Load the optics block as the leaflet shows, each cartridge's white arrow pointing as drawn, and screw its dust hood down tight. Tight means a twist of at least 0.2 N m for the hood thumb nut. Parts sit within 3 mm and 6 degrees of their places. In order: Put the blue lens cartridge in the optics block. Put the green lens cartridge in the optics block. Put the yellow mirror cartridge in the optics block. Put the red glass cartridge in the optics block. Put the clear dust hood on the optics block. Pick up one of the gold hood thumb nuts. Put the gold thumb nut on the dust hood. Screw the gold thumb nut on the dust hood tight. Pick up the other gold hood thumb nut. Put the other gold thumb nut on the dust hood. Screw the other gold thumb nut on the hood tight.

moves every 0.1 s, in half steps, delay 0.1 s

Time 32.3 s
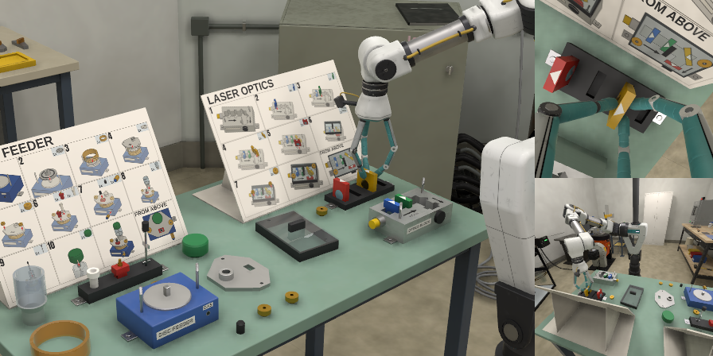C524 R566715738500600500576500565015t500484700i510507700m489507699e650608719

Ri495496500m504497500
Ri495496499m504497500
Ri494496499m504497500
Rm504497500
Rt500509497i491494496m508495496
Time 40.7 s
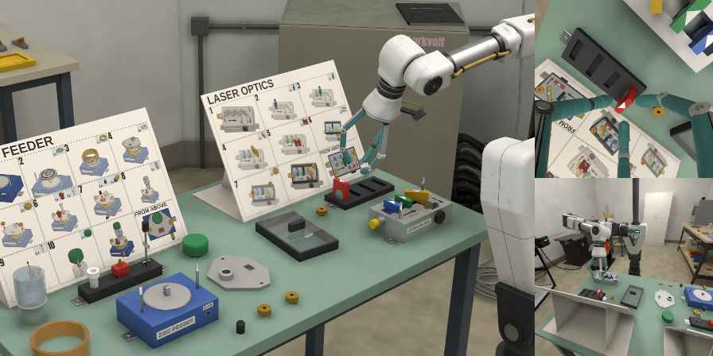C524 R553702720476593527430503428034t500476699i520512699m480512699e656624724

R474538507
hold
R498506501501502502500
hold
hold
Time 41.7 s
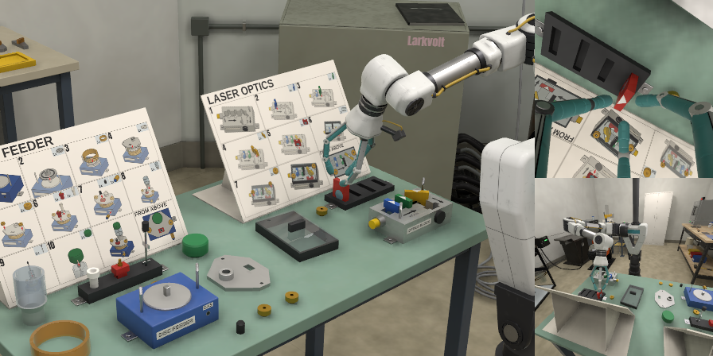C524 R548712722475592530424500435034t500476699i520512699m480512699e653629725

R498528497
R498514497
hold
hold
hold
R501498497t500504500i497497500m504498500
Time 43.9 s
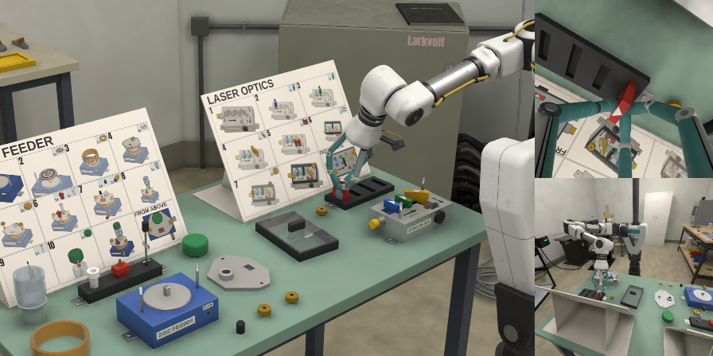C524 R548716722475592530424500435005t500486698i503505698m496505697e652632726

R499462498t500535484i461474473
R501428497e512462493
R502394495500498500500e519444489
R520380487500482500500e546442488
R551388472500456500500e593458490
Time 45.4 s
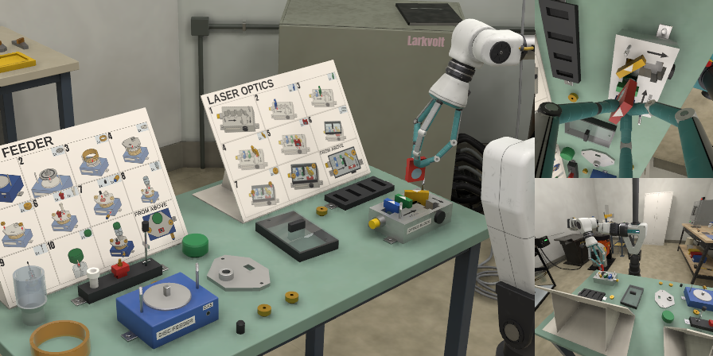C524 R592694699466592481550501413005t500487697i503506698m496506697e708634713

R527552483499472498500e518524492
R510532492
hold
hold
hold
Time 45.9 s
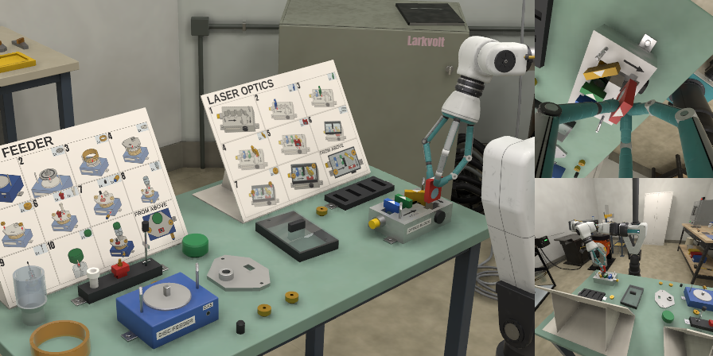C524 R598702696471592475565500424005t500487697i503506698m496506697e710636712

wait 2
R499502498500498500500
R497506499
R497510499501496497500
R496512497
R498512497
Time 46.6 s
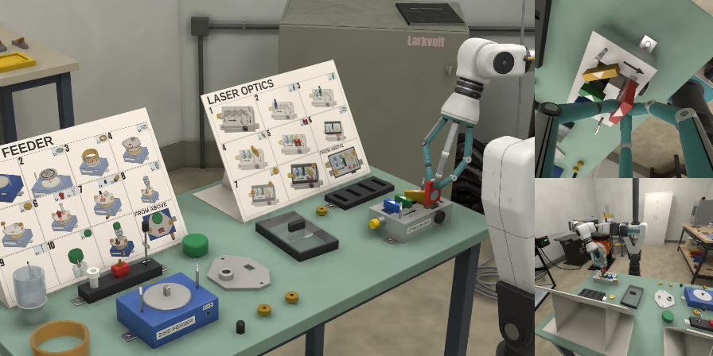C524 R597703696472593475566500425005t500487697i503506698m496506697e709637713

R498512497
R499510498
R499510498
R499510498
R501512497
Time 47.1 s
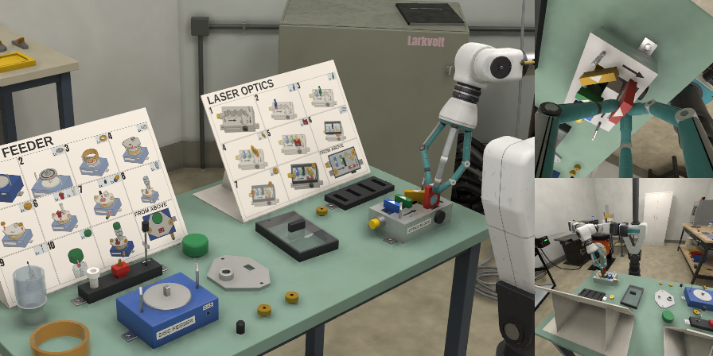C524 R597706696472593475566499425005t500487697i503506698m496506697e709638713

R501512497
R501512497
R498512497
R498512497
R498512497
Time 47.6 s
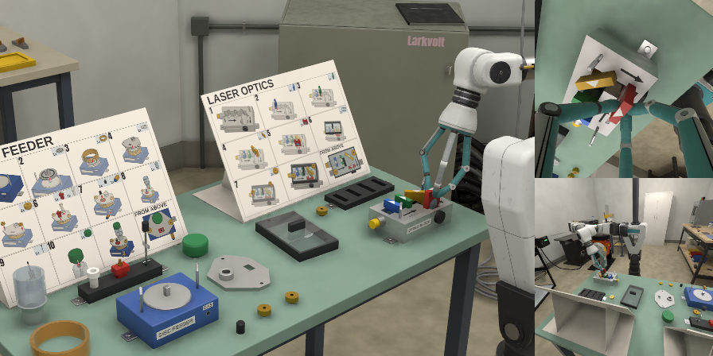C524 R597709696472593475566499425005t500487697i503506698m496506697e709639713

R499512498
R499510498
R499510498
R499510498
R500512496
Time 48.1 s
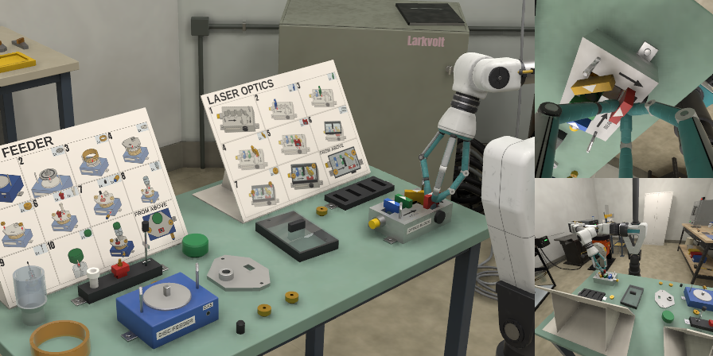C524 R597711696472593475566499425005t500487697i503506698m496506697e708639713

R500512496
R500512496
hold
hold
R499500498
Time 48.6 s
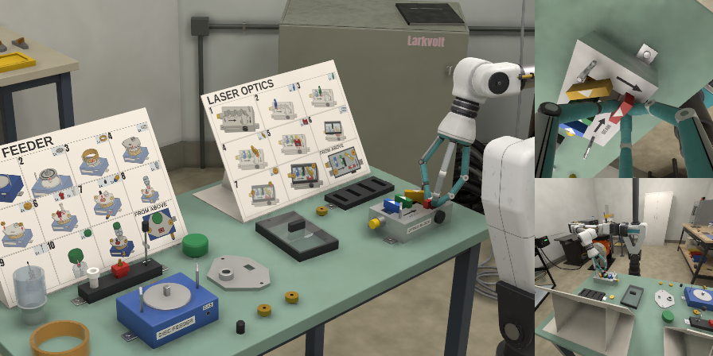C524 R597714696472593475566499425005t500487697i503506698m496506697e709640714

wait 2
Rt500518493i479486489m520487490
R498498497t500499500i500500501m501500500
R500494496i501500500m499500500
R500488496t500499500i501500500m499500500
R500466496t500499500i501500499m499500500
R495440496t500498500i501501500m498501500
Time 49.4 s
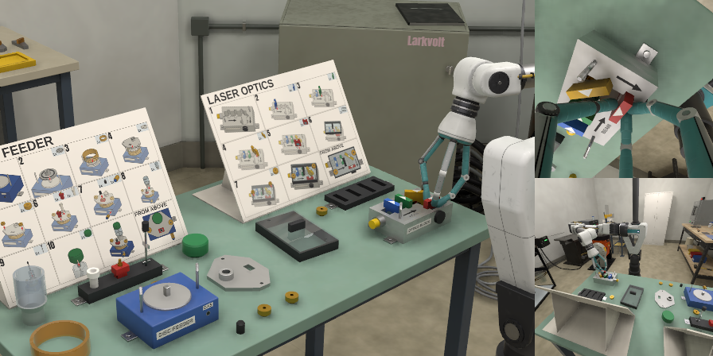C524 R597712696472593475566500425011t500484698i506508699m494507698e709640713

R471420489507502501500t500492500i511504500m490504500
R440418478516504500500t500492501i513504501m489504501e447448520
R404438467526508502500t500496501m491502502
R379462460533510502500t500501501
R362482453538512502500
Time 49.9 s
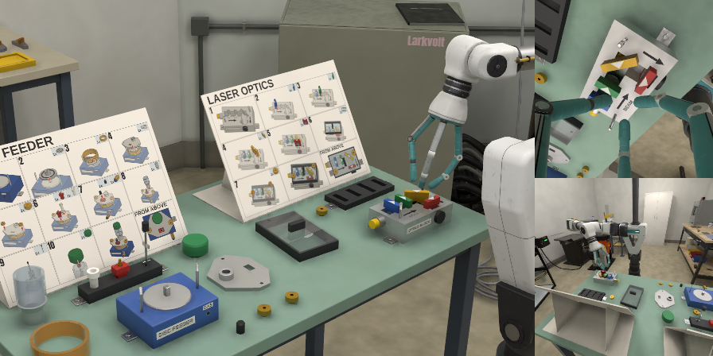C524 R585700693471595487564509423031t500477699i518512699m482511699e695630719

R355492450537512500500i501500500m499500500
R352496452531512499500e300448522
R351498455522512495500e298448503
R350496457511510487500e300456486
R350498460503508480500e299466468
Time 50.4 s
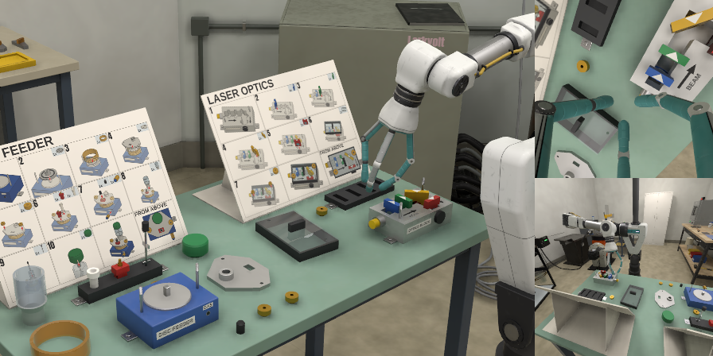C524 R556699686475596508558522421032t500478699i519512699m481511699e654619723

R349498463494508473500
R351502462491508471500
R358518462488506470500
R373538465487506473500
R408554474490504483500e389540452
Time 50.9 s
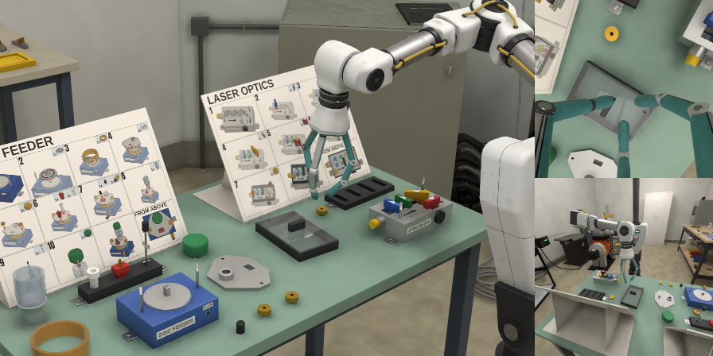C524 R527702679496600503557505418032t500478699i519512699m481511699e615619712

R446558484494502490500e431538470
R477542492
hold
hold
hold
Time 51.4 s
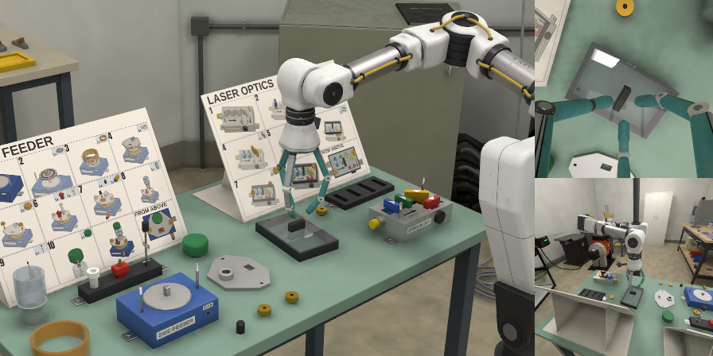C524 R521710677500600500556500417032t500478699i519512699m481511699e606624708

hold
R501516497
R501534497
R501548497
R501548497
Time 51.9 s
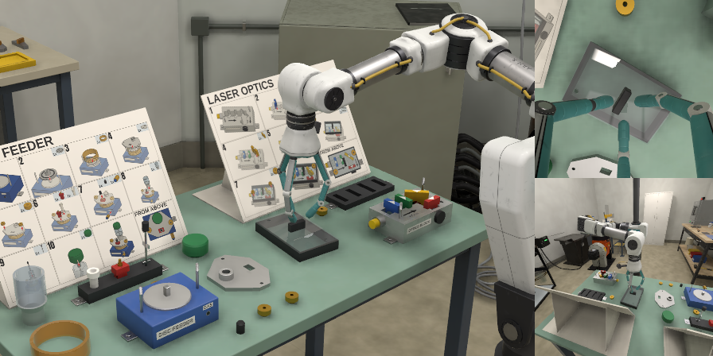C524 R521714677500600500556500417032t500478699i519512699m481511699e606626709

R500534496
hold
hold
hold
hold
Rt500505500i496497500m505497500
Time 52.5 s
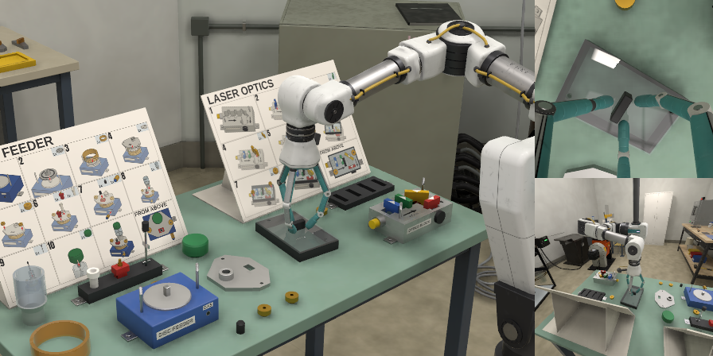C524 R521719677500600500556500417032t500478699i519512699m481511699e605629709

Rt500511500i491494500m510495500
Rt500507500i494496500m505497500
Rt500509497i489493496m511494496
Rt500521491i474485487m526484487
Rt500533484i462477477m539476477
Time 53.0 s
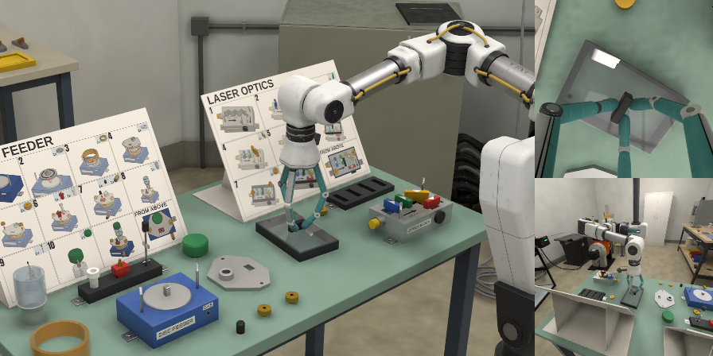C524 R521719677500600500556500417008t500487698i506507697m495507697e605629709

R501486497t500534484i469477480m531476480
R501464497t500535484i470475481m531474480
R499432498i470474481e506462494
R499402498t500533485i470473481m530473480
R509382500500508500500
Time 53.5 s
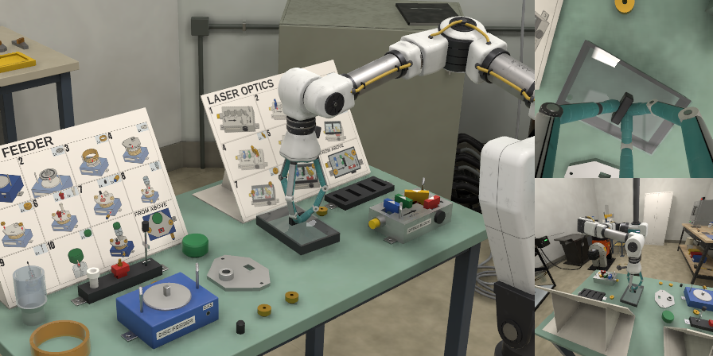C524 R521711677500600500556500417005t500488698i504506696m496507697e606624708

R530374504500518500500t500533485i472473481m529473480
R558394514500536500500t500532485i474473482m528473481e563438515
R590428526500556500500i475474483m527473482e587448529
R612462532500572500500e607456536
R622486535499580498500e617466538
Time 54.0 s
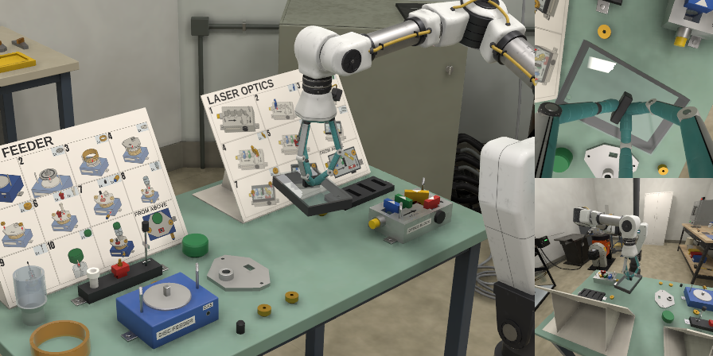C524 R530693680499600500537501407005t500487698i504505696m496505697e615614710

R624494534499584498500t500534485i475474483m526473482
R623496532499584498500
R621498533499584498500i475473483m525472482
R621498533499584498500e624486518
R622498535499584498500i477473484m524472483e628488511
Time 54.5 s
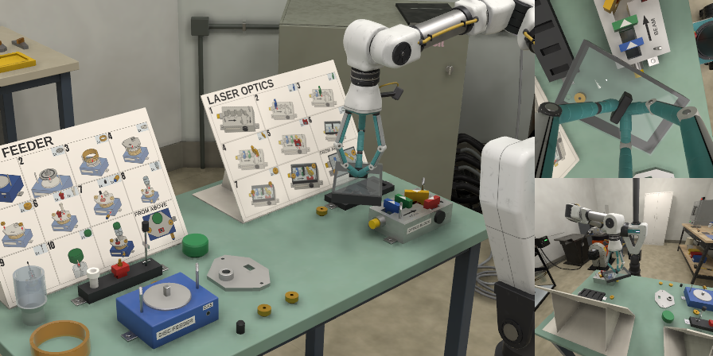C524 R556692688499600500480500402005t500487698i504505696m496505697e640608717

R624496534501584497500e631490505
R620502531501580497500i478473484m523472483e627500502
R612514529501574497500e617512501
R586526523499556498500i479473485m521472484e592520501
R552538512499534498500
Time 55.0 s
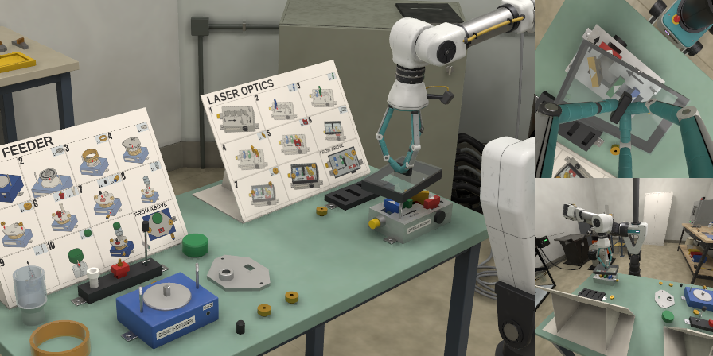C524 R581694696500600500428500430005t500486698i504505697m496505697e669608718

R523536503
Ri481473485m520472484
hold
R498500497502500499500
hold
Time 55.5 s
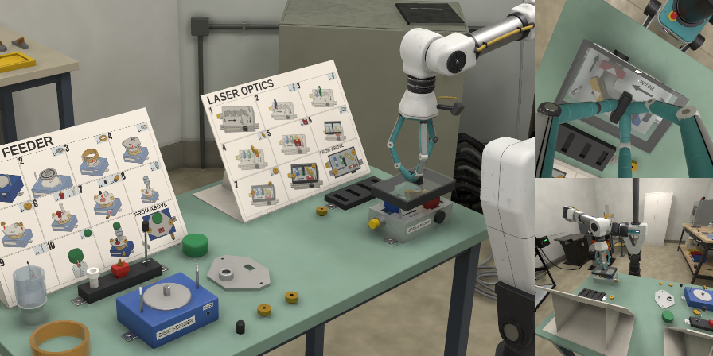C524 R584699696500600500424500435005t500486698i504504697m496504697e671610719

R499498498t500535484i482472486m519471485
hold
R501502497
R499506498t500537483i482472485m519471484
R499510498498502501500
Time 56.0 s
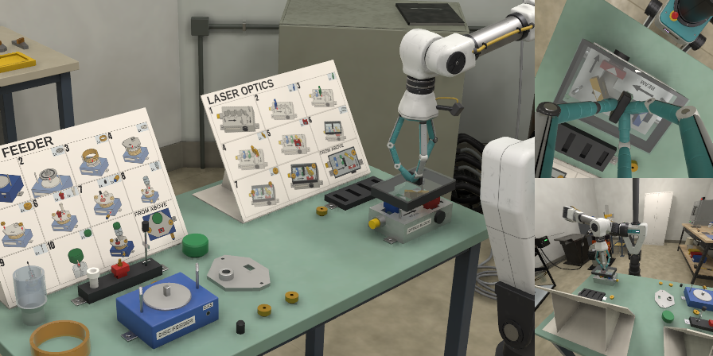C524 R584699697500600500424500435005t500485698i505503697m496504697e671610719

R499510498
R498510497t500538482i482471485m519470484
R498512497
R498512497
R498512497
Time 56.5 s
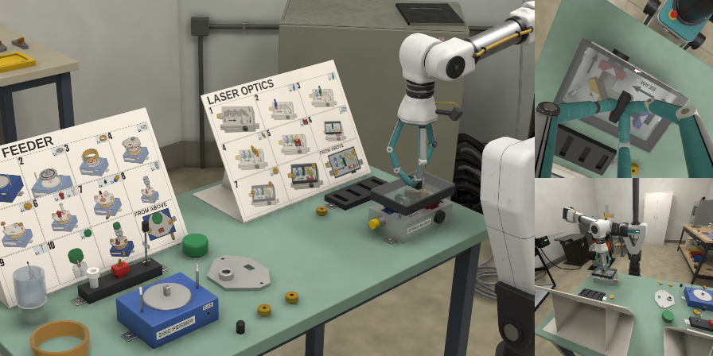C524 R584702697500600499423499436005t500485698i505503697m496503697e671612720

R501512497
R501512497
R501512497
R501512497t500539482
R501512497
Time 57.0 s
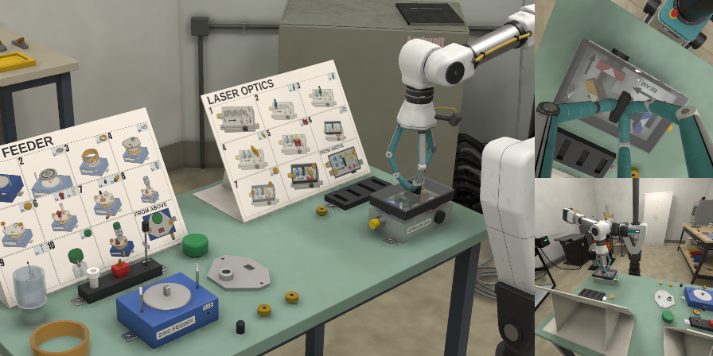C524 R584705697500600499423499436005t500485698i505503697m496503697e670614721

R499510498
R499506498
hold
R501496497
hold
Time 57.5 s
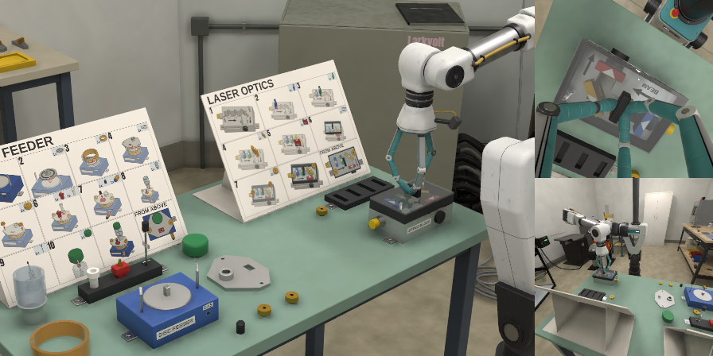C524 R584707697500600499423499436005t500485698i505503697m496503697e670614721

hold
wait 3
R500500500
R499502503
R498502501
R496502497
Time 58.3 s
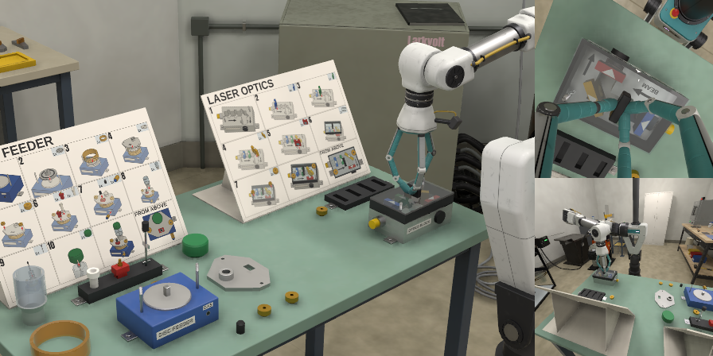C524 R584707697500600499423499436005t500485698i505503697m496503697e670615721

R497502495
R501502493t500540481
R504502495
R505502497
R503500498
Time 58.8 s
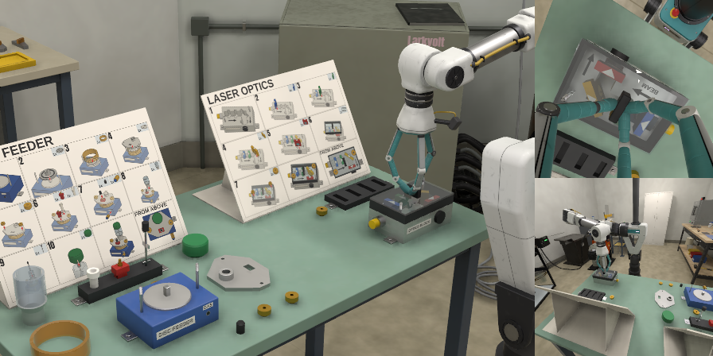C524 R584707696500600499423499436005t500485698i505503697m496503697e670615721

R499500498
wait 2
Rt500531487i482484490m518483490
R500498500t500511496i495492497m505492497
R500494500t500499500i501500500m499500500
R499488498t500498500i501500500
R493470499500494500500t500498500i501500500m499500500
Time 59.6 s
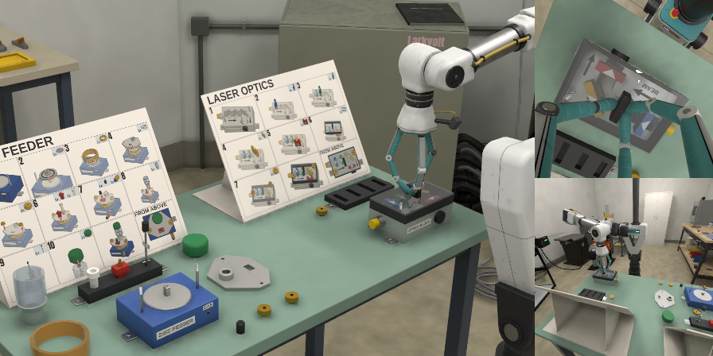C524 R584706697500600499423499436009t500483698i506505697m494505697e670615721

R482454501504482503500t500498500i502500500m498500500
R449458508510452506500t500495500i507503500m493503500
R416474513517418509500t500492501i512506501m487506501e445496503
R388490521517394511500t500495501i511506502e428504506
R374496524517382509500t500499501m493503502e422512507
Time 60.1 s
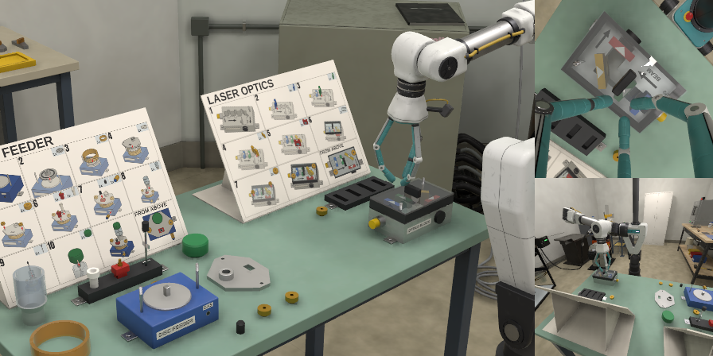C524 R575701699496600504445501416029t500475699i516510698m484510698e666613721

R369496527512378505500i503501501m497502501e409518505
R369498527508376498500e394526502
R366506531501376490500e379532496
R371522528498380485500m499500500e363542489
R392554524496398484500i501501500e377554488
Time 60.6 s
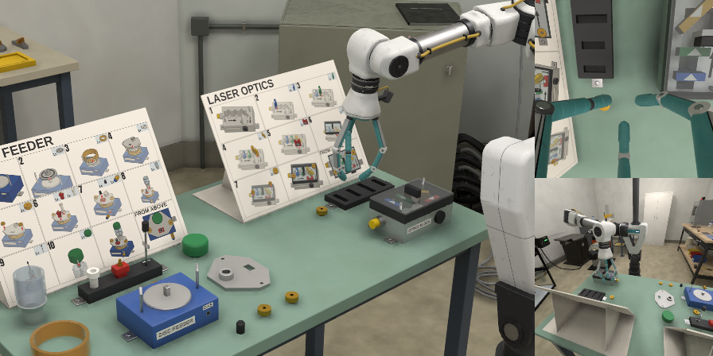C524 R546701706494600502534504406035t500475700i520512699m479512699e640617720

R419582515498424488500e398566490
R452590508499454494500e436562497
R479578503501476497500e469550501
R493548499e488530502
R499524498e497514502
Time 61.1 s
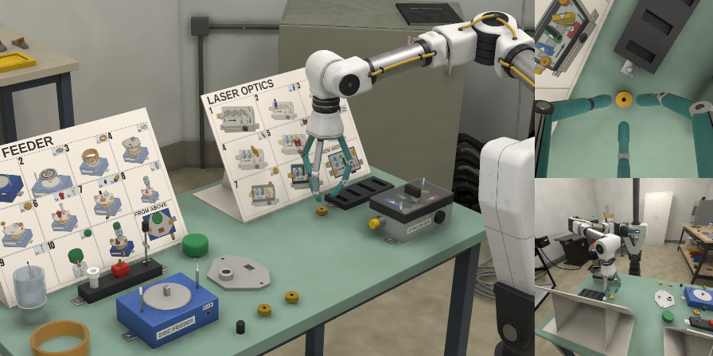C524 R536717708500600500565499424036t500475700i521512699m479512699e626627719

hold
hold
hold
hold
R501514497
R501530497
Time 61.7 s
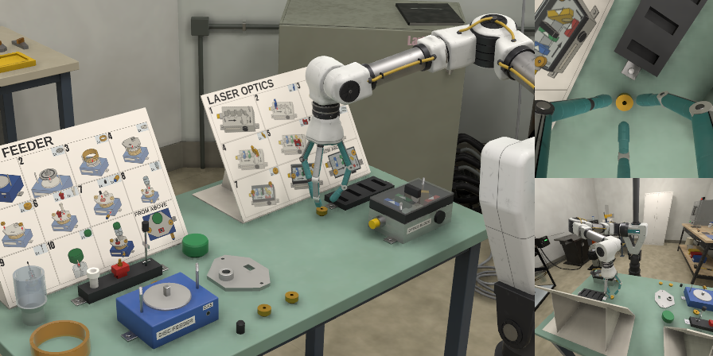C524 R536718708500600500565500424036t500475700i521512699m479512699e626628719

R501542497
R501542497
R501528497
hold
hold
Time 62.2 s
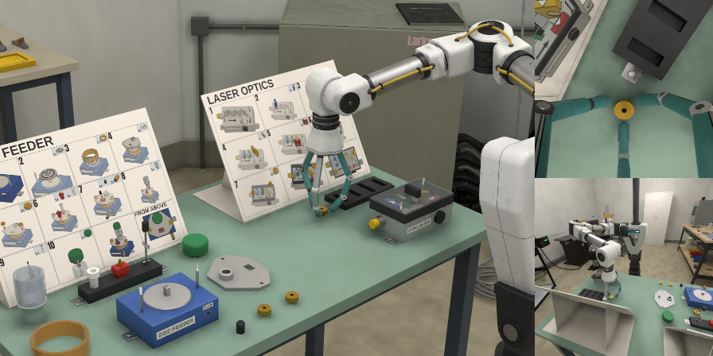C524 R536725708500600500565500424036t500475700i521512699m479512699e625632720

hold
hold
R498498497t500506500i495497500m505498500
Rt500511500i491495500m509495500
Rt500504499i495497499m505497499
Rt500501500i499500500m500499500
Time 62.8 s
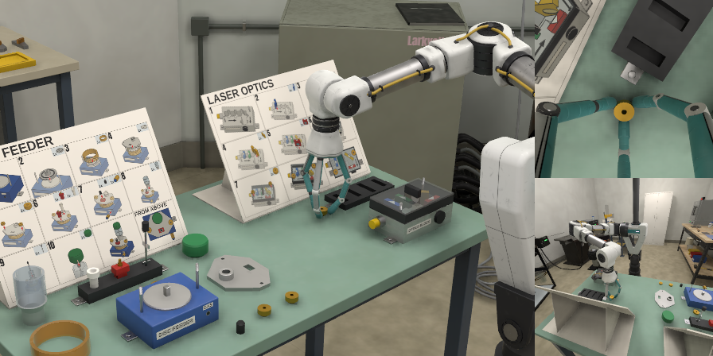C524 R536726708500600500565500424023t500483700i516509700m484509700e625632720

Rt500506498i494497498m506497498
Rt500512497i487493496m513493496
Rt500515495i482489493m518489493
hold
R501484497t500513496
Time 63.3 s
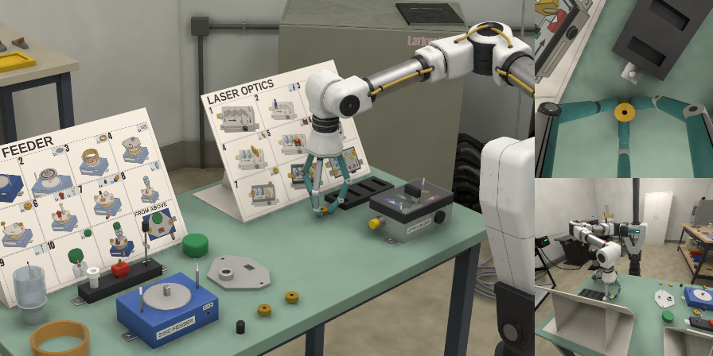C524 R536726708500600500565500424020t500485699i514509699m485509699e625632720

R501460497m518490493
R501424497e509460495
R501390497e511442491
R512372498500494500500
R538372499500484500500
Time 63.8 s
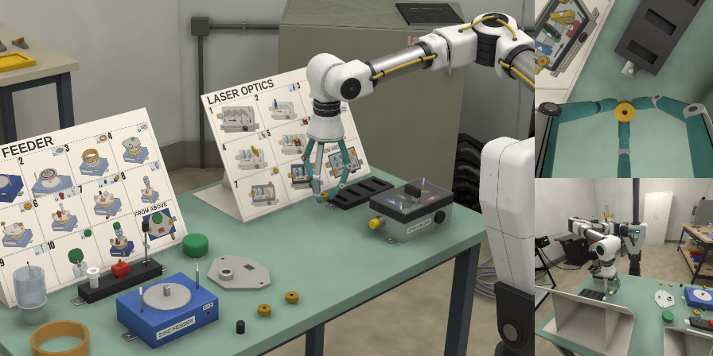C524 R536711708500600500565501424020t500485699i514509699m485509699e627624719

R573396503500468500500
R609434506499452498500e607476520
R633468508501440497500e630492524
R644488512501434497500
R647496510499432498500
